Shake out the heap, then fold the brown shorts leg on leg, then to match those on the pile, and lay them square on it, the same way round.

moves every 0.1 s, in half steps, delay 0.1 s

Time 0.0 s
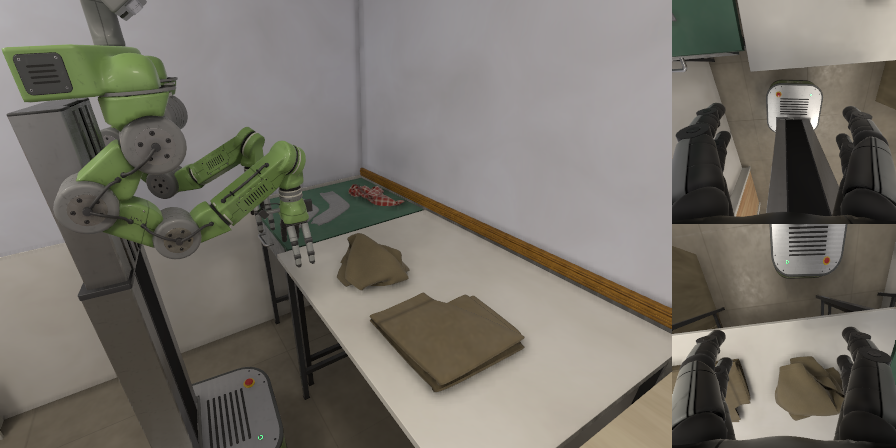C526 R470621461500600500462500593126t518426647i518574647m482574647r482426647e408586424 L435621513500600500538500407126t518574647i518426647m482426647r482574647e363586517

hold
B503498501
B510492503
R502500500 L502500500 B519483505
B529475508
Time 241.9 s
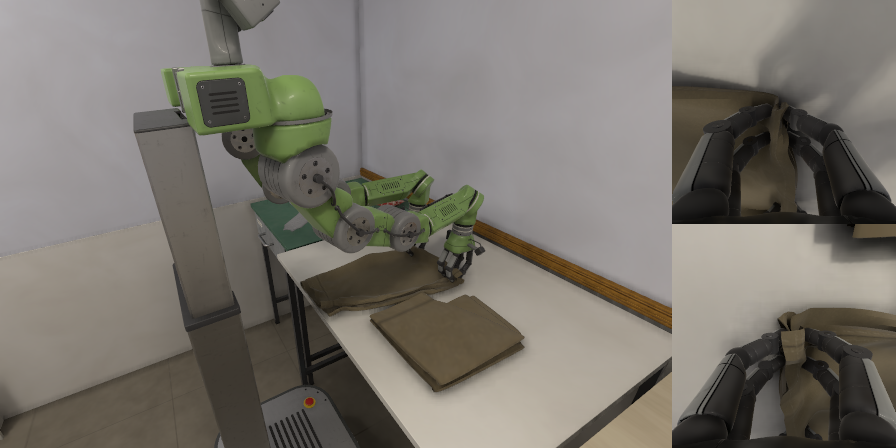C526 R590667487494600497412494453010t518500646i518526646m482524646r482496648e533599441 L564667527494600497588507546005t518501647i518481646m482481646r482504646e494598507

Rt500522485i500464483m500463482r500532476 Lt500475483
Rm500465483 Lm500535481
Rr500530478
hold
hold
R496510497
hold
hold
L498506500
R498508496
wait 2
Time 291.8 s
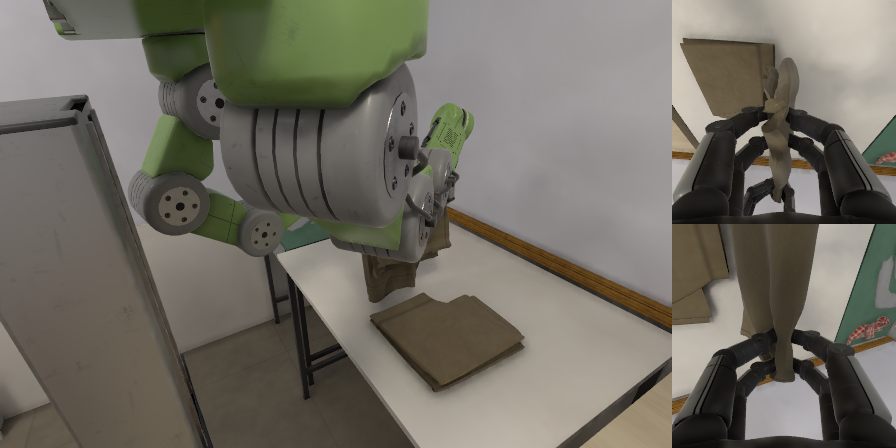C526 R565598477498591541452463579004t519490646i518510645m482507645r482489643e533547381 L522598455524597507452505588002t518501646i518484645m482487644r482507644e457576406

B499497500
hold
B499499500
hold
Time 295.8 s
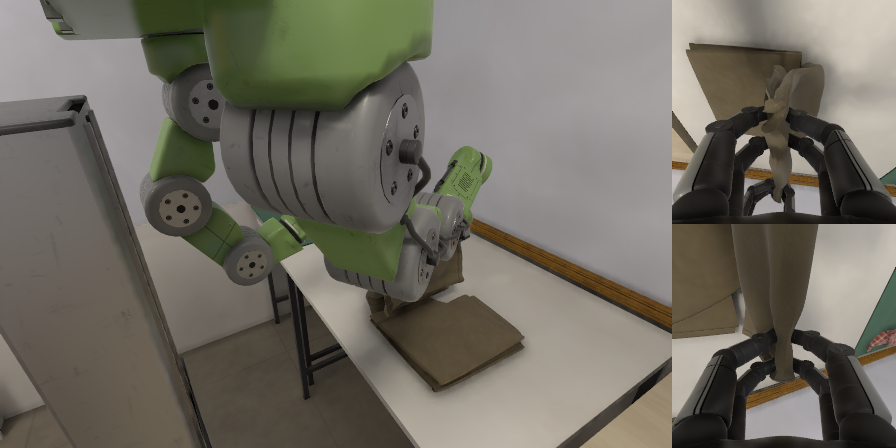C526 R572620462498591540451464579004t519490646i518510645m482507645r482489643e534561370 L529620439526597504452509587002t518501646i518484645m482487644r482507644e453588399

R516536468500498498500 L514536466498500500500
R516536466 L516536466
R516532468 L516534466498500498500
R516530466 L516530466
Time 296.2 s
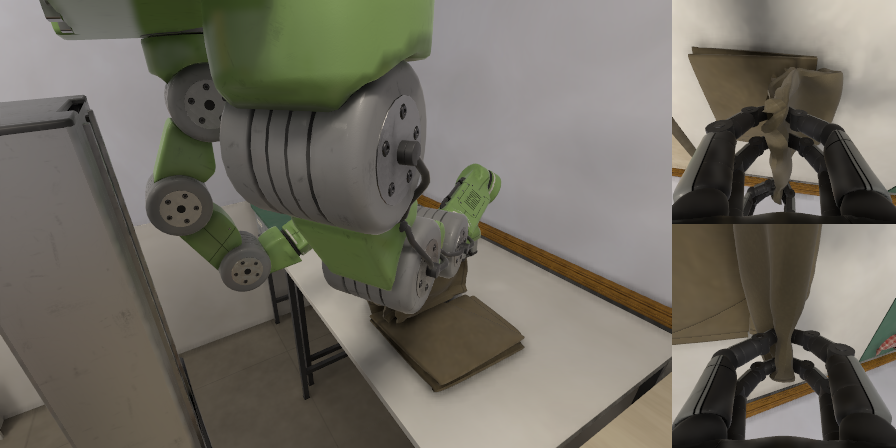C526 R576629455498592540450464579004t519490646i518510645m482507645r482489643e535566366 L533629432525597503452510587002t518501646i518484645m482487644r482507644e451590398

R516528466498500498500 L516528466498500498500
R516526466 L515526464
R518522465 L515524464498500498500
R516522466498500500500 L517522463
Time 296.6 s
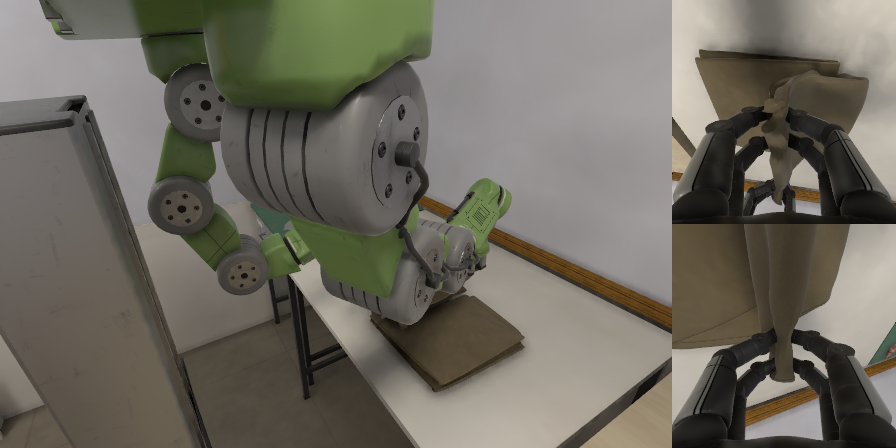C526 R580635448498592539450465580004t519490646i518510645m482507645r482489643e536569361 L537635425526597502452511587002t518501646i518484645m482487644r482507644e451592397

R516520466 L517520463498500500500
R518518465 L516518466498500500500
R516516466498498498500 L516514466498500498500
R514514468 L514514468498500498500
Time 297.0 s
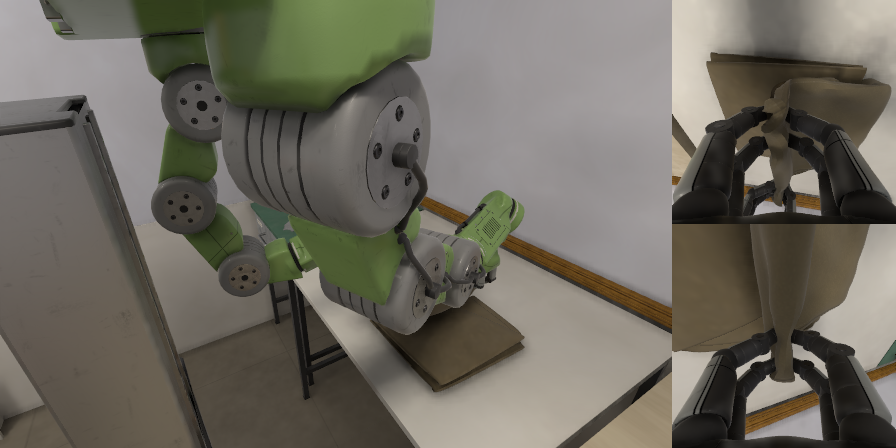C526 R584640441498592538451466580004t519490646i518510645m482507645r482489643e537572357 L541640418526597501452512587002t518501646i518484645m482487644r482507644e452593398

R514512470498500500500 L512512470
R514510472 L513510472498500498500
R513508474 L513508472
R511508476498500498500 L511508476
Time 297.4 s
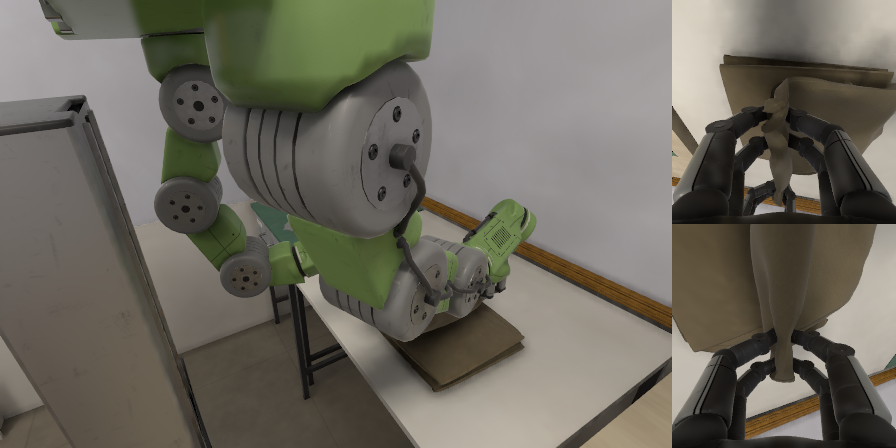C526 R587642435498593537450467580004t519490646i518510645m482507645r482489643e538574354 L544642412526597500452513587002t518501646i518484645m482487644r482507644e453594398

R510506481 L509506479498500500500
R504502487 L504502487
L499498494
hold
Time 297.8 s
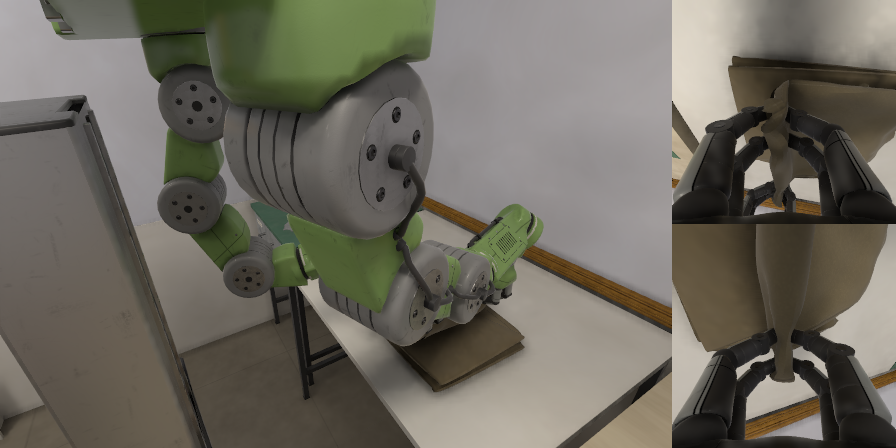C526 R589644431498593536450468581004t519490646i518510645m482507645r482489643e538575353 L547644409526597499452514587002t518501646i518484645m482487644r482507644e455594398

hold
R499502494 L501502494
R505508489 L504508487
R508510485 L506510485
R508512483 L508512483498500498500
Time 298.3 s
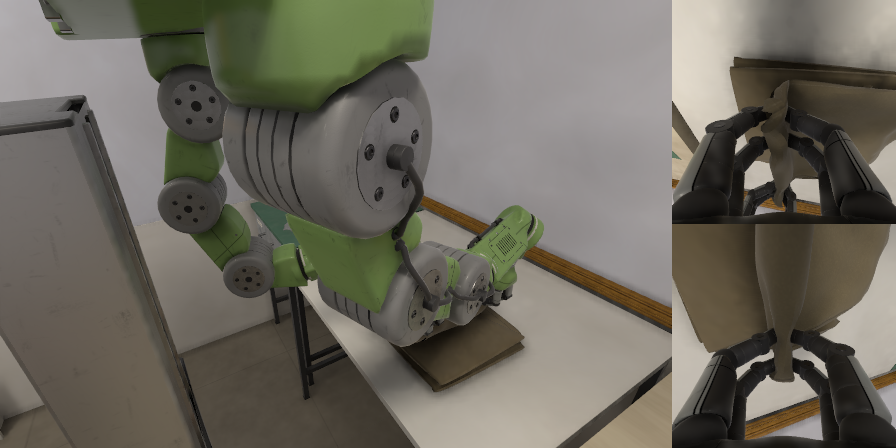C526 R589645431498593536450468581004t519490646i518510645m482507645r482489643e538575352 L547645407526597499452514587002t518501646i518484645m482487644r482507644e455594398

R508514481498498498500 L508512481
R509514479 L509514479
R509516479 L509516477
R509518477 L509516477498498498500
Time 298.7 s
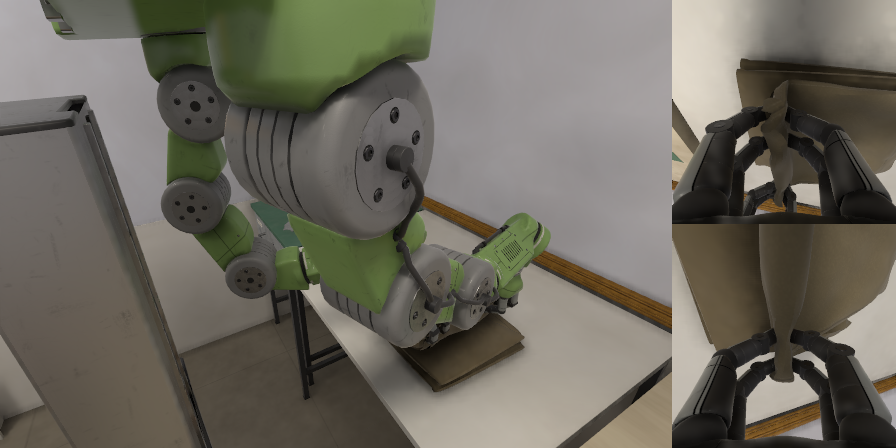C526 R591648427498594535450469581004t519490646i518510645m482507645r482489643e539576351 L549648404526596498452515587002t518501646i518484645m482487644r482507644e456595398

R511516476498500498500 L511516476
R511518476 L509518477498500500500
R509518479 L509516477
R509516479498500500500 L509516479
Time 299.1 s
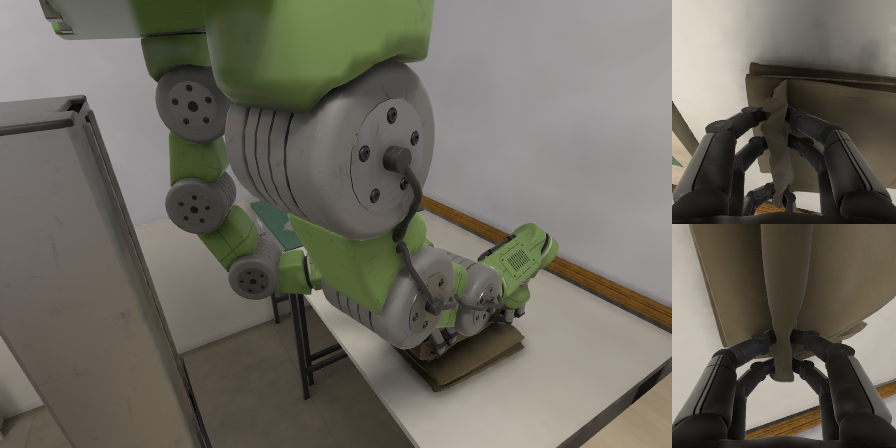C526 R594652422499594534450470581004t519490646i518510645m482507645r482489643e540577349 L552653399526597497452516586002t518501646i518484645m482487644r482507644e459595397

R510514481 L507516479
R508512483498500498500 L506512481498500498500
R506510485 L504512483
R504508485 L504510485
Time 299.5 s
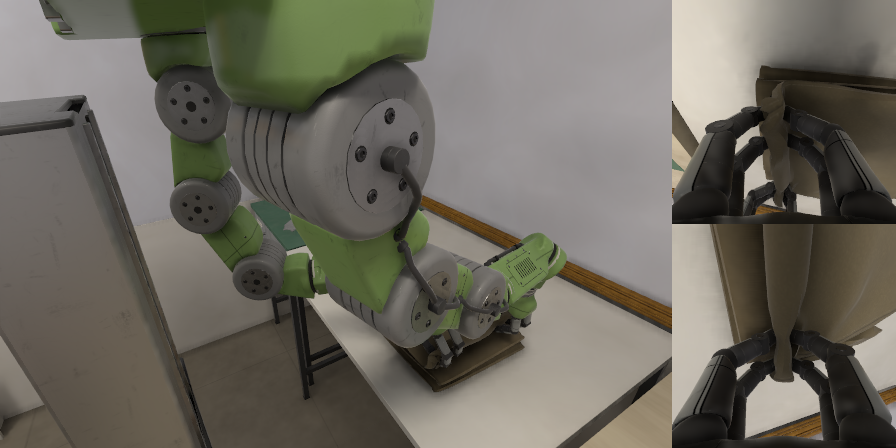C526 R596656418498594533450471581004t519490646i518510645m482507645r482489644e541577348 L554656395526596496452516586002t518501645i518483646m482487644r482507644e461595397

Rr500529483 L501506490
hold
R500502498
hold
hold
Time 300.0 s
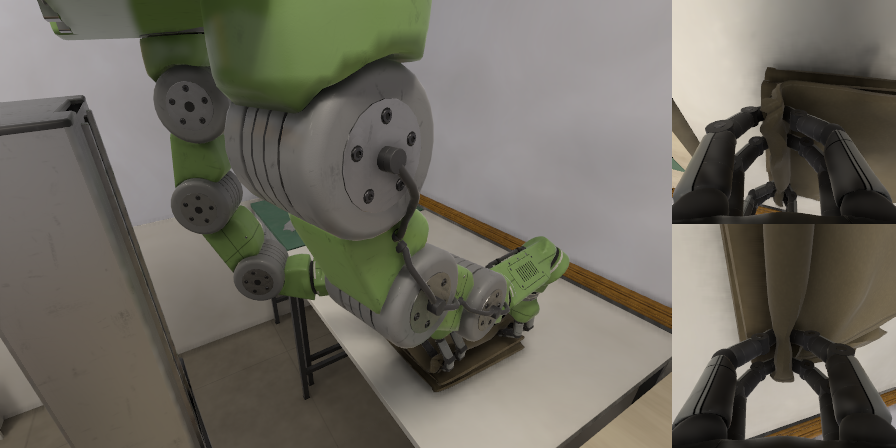C526 R597657417499595533450471581004t519489646i518510645m482507645r482489644e541577347 L555657393527596496452517586002t518501645i518483646m482487645r482507643e461595397

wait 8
R501500496t499525486i500467480m500469480r500528484 L499504494t500477486m500532482r500473483
R503500494498500500500t499514492i500479489m500481489r500518491 L501502492498500500500t500490493i500525488m500521490r500484491
R503500492t499493499i500504499m500506499r500495500 L501500492t500514500i500502497m500497499r500508500
R501500492498500500500t499478501i500523502m500525502r500479503 L501498492496500501500t501529502i500484501m500480502r500526503
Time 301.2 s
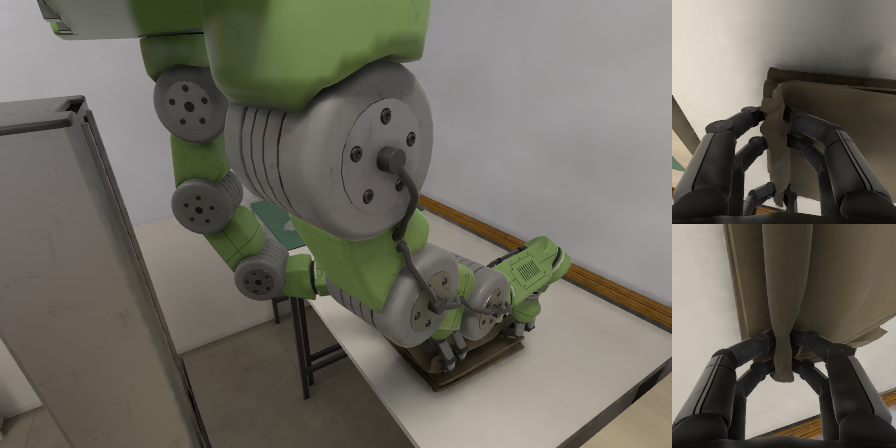C526 R598657416498595532450472582005t519488646i518509645m482508645r482488644e542577347 L555656393526596496452517586003t518502645i518483646m482487645r482507644e462595397

R501498494498500500500t499476501i500527502m500529502r500475503 L501496494t501528502i500479501m500477501r500529503
R501496494496500501500t500481501i500526502m500523502r500480502 L499494496496500501500t500528500i500480501m500479501r500525502
R499496494t500494500i500512500m500510500r500492500 L499496496t500521499i500492500m500492500r500510500
R499496496496500501500i500506500m500502500 L499496496496500501500t500516499i500499500m500499500r500501500
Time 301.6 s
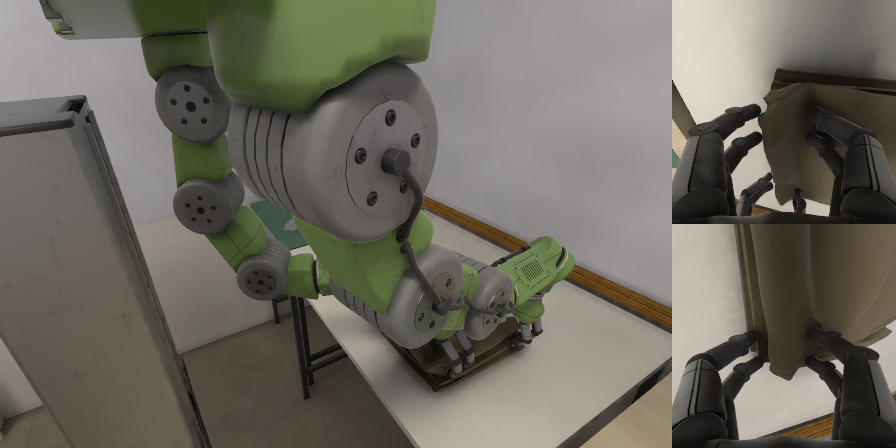C526 R599657414498595530450473582056t518463647i518536647m482535647r482465647e543577348 L556656391526596493452519586054t518535646i518464646m482464646r482536646e462595397

R501496494t500502500 L501494494t500505500i500502500m500502500
R505496489496500501500 L503494492496502501500t500488500i500514498m500514498r500486498
R506496485i500499500 L505494489496502501500t500475497i500527493m500527493r500473493
R508496485496500502500i500497500 L506492487496500499500t500468493i500536487m500536487r500464487
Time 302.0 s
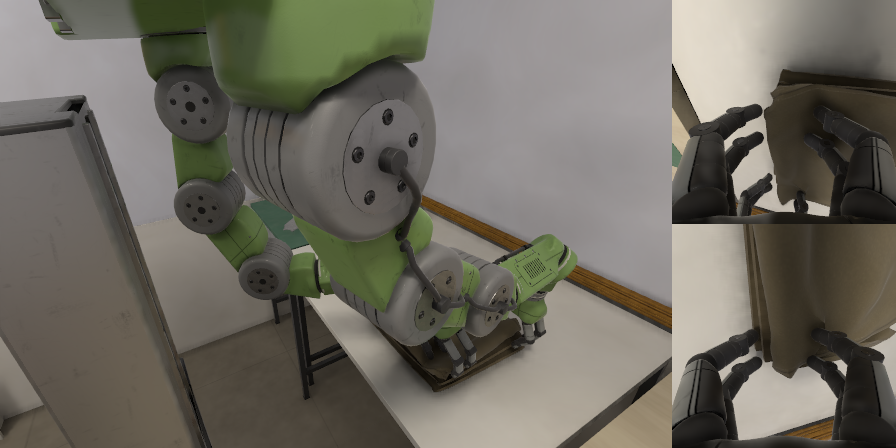C526 R600656413497596527450475583057t518465647i518538646m482536646r482465647e543576348 L557655389525596490452521585047t518535645i518472645m482472645r482529645e464595397

R506498483 L508494485t500505502i500488503m500488503r500512503
R506498483498500500500 L506496485498500500500i500475506
R506500481 L506496483t500519504i500471506m500473506r500527506
R508498481 L506496483498500500500t500506501i500489501m500489501r500510501
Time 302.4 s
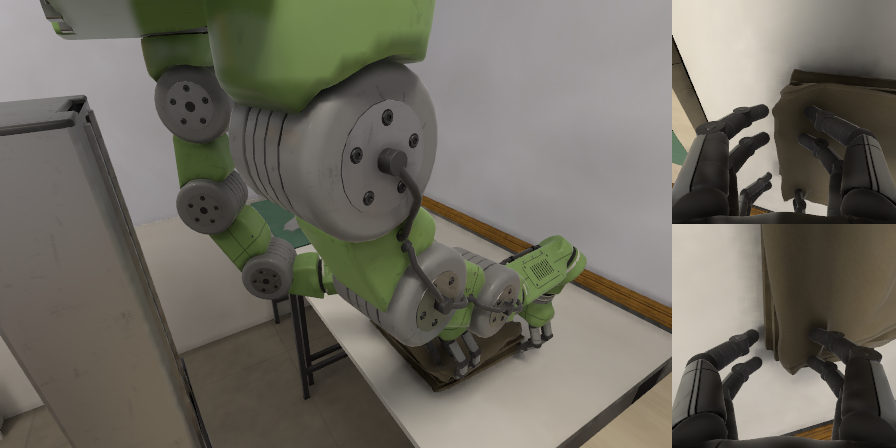C526 R602656409496597526450476583055t518465647i518536646m482535646r482465647e545575347 L559654386525596488452523585046t518532647i518471646m482471646r482530647e465595396

R508500481 L506498483t500501500m500497500
R508500483 L506498483i500501500
R506500485 L506498485
R504498487 L504500487
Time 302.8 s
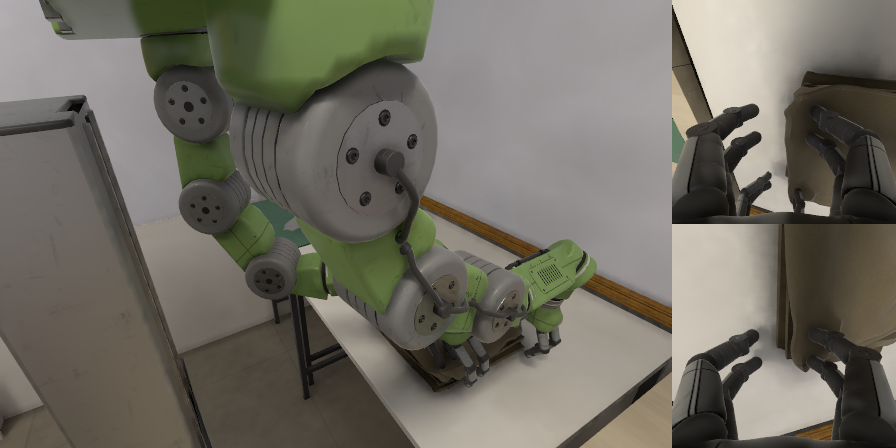C526 R604657405496597526450476583055t518465647i518536646m482535647r482465647e545576345 L560653383525596488452523585055t518535647i518464646m482465647r482535647e467594396

R504498487 L505500489
R504498487 L503498492
R502498488 L503498492
R503498490 L503498492
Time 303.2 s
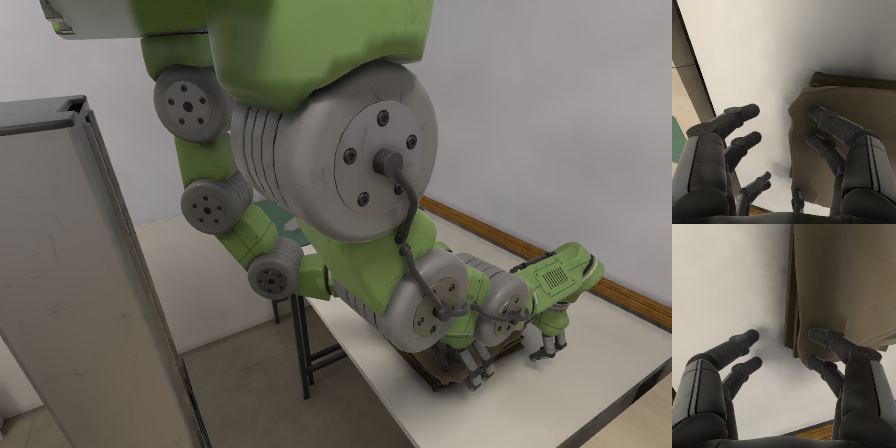C526 R605656403496597526450476583055t518465647i518536646m482535647r482465647e546576344 L562654381525596488452523585055t518535647i518465646m482465647r482535647e469594395

R503498490 L501498492
R503496492 L501498492t500499500r500499500
R503490490 L501490494
R502478488 L501478496
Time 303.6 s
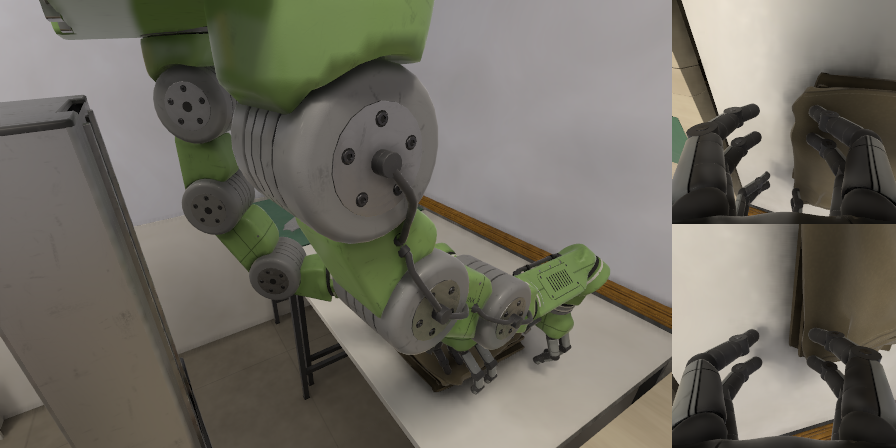C526 R606656401496597526450476583055t518465647i518536646m482535646r482465647e546576343 L562653379525596488452523585055t518535647i518465646m482465647r482536647e470594395

R502466488 L498466498
R504456487 L494458503
R505446489 L491446509
R503438490 L488438514
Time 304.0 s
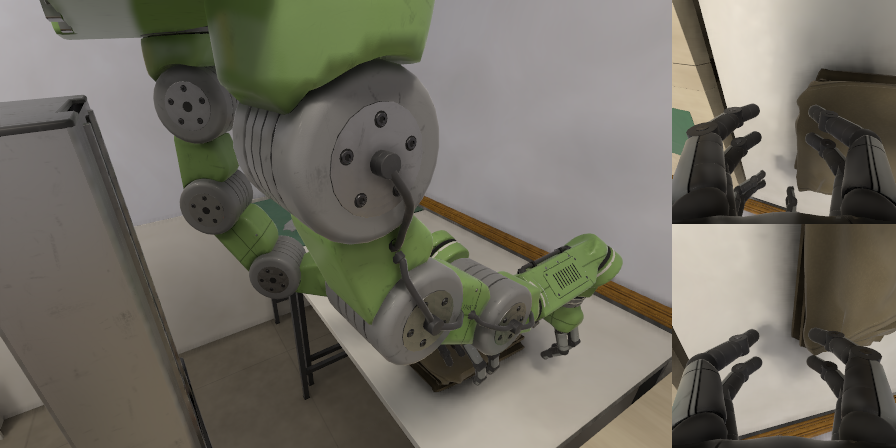C526 R608648398497597526450476583055t518465647i518536646m482535647r482465647e545576341 L562645379525596488452523585054t518535647i518465646m482465647r482535647e470593395

R502434488 L482434518
R499432490 L479434523
R495434493e502492500 L474436530
R495440493 L470440534
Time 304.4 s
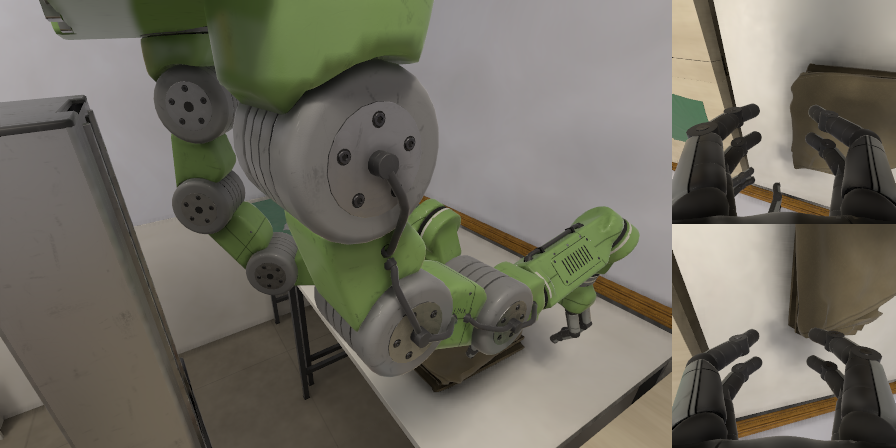C526 R608634396497597526450476583055t518465647i518536646m482535647r482465647e544574339 L559631384526596488452524585054t518535647i518465646m482465647r482535647e468591396

R493450495 L470448536
R492456497 L470458536
R492468497 L474468532
R494478499 L481478523
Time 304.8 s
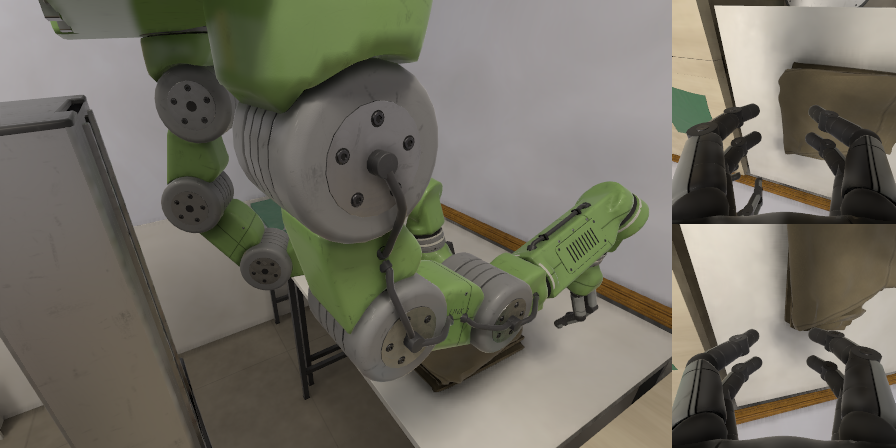C526 R607623394497597526450476583055t518465647i518536646m482535647r482465647e543572338 L552620391526596487452524585054t518535647i518465646m482465647r482535647e465589397

R496490499 L490490513
hold
hold
hold
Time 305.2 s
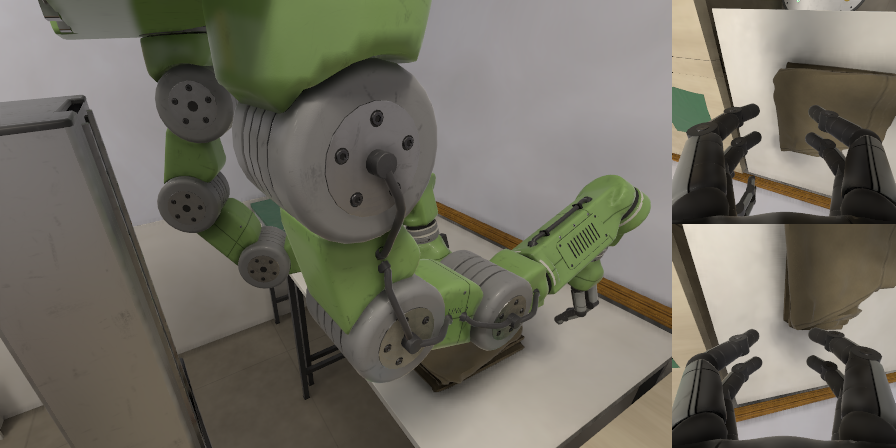C526 R607621394497597526450476583055t518465647i518536646m482535647r482465647e543571338 L551619394525596488452524585054t518535647i518465646m482465647r482535647e464589398

L491498505502502500500t500503500i500498500m500498500r500503500
L481498512t500509500i500492500m500492500r500508500
L474498519504500499500t500514500i500487500m500487500r500513500
L471498524506500499500t500516500i500483500m500483500r500517500
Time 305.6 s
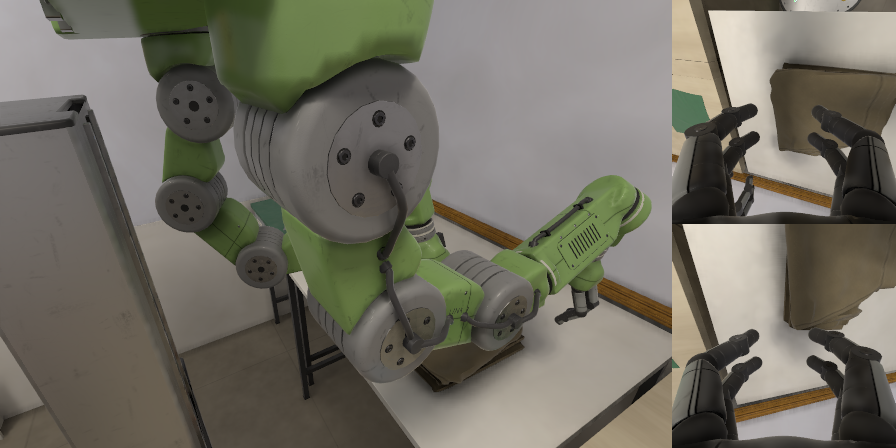C526 R607622394496597526450476583055t518465647i518536646m482535647r482465647e543571338 L548618396525596488453523585065t518541647i518460647m482460647r482540647e462589398

L469498526506500501500t500517500i500482500m500482500r500518500
L467498528506500501500t500514500i500482500m500482500r500518500
L464498533506500501500t500516500i500482500m500482500r500518500
L460500533506500501500t500512500i500485499m500485499r500515499
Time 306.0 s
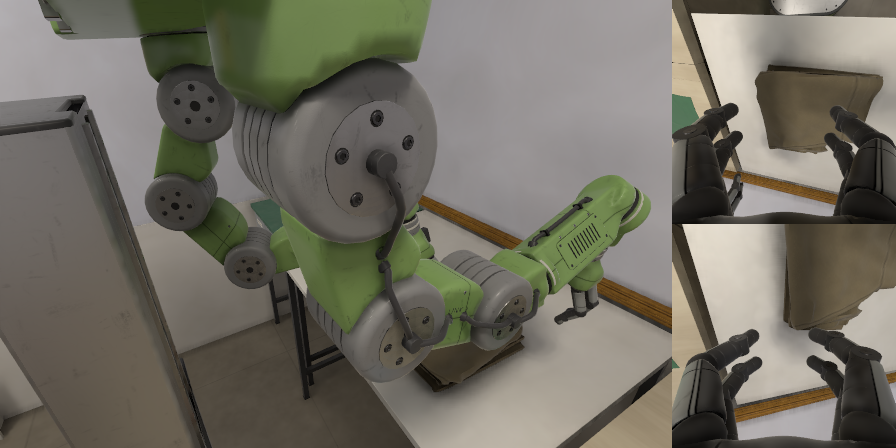C526 R607622394496597526450476583055t518465647i518536646m482535647r482465647e543571338 L542618402525597493453519586108t518561647i518438647m482438647r482562647e457589398

L458498536508502501500t500508500
L458498536508502501500t500506499i500497500
L458498536508500501500t500503499
L460498533508500501500
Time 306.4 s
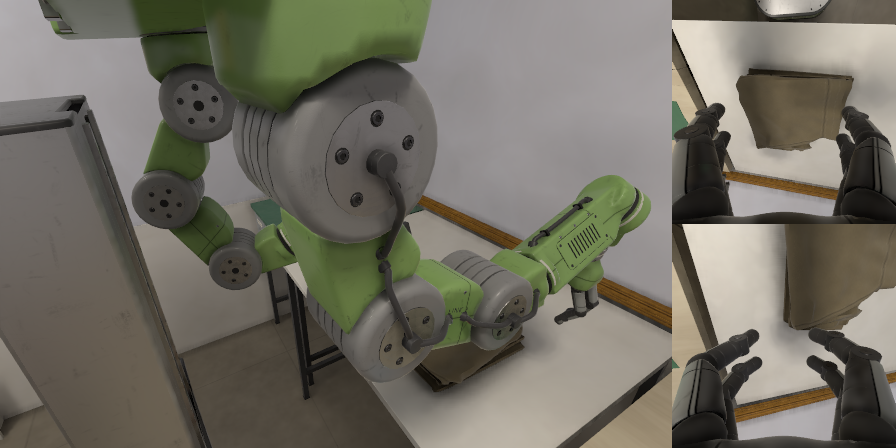C526 R607622394496597526450476583055t518465647i518536646m482535647r482465647e543571338 L533618410525597497454514588126t518574647i518426646m482426646r482574646e449588397

L462498533508500501500
L466498531506500499500
L469498528506500499500
L471500524506500501500
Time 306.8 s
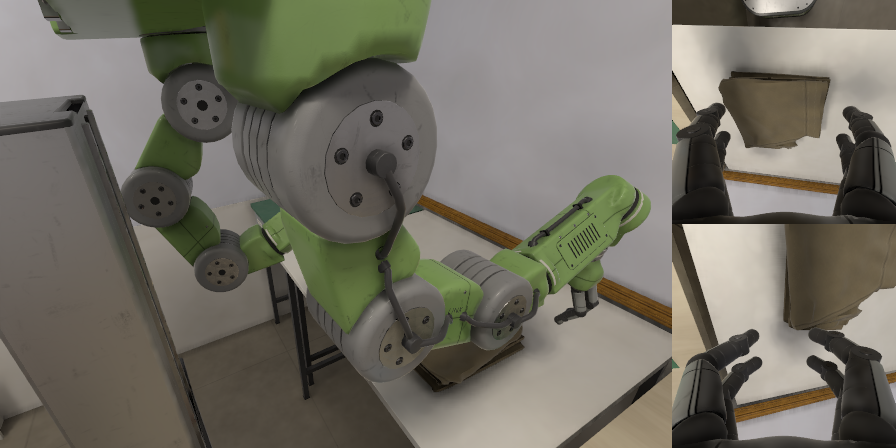C526 R607622394496597526450476583055t518465647i518536646m482535647r482465647e543571338 L525617417525597502454510588126t518574646i518426647m482426646r482574646e443588395

L476500519
L482498514504500501500
L489498507
hold
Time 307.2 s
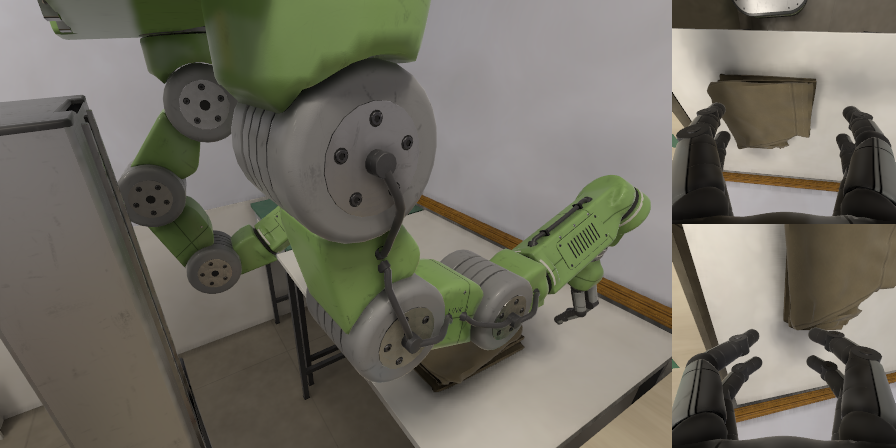C526 R607622394496597526450476583055t518465647i518536646m482535647r482465647e543571338 L521617421524597505454507589126t518574646i518426647m482426646r482574646e439587393

hold
hold
L507500505502506500500t500493500i500506500m500507500r500494500
L516502512504514501500t500488500i500511500m500512500r500488500
L522504513504516503500t500488500i500511500m500512500r500488500
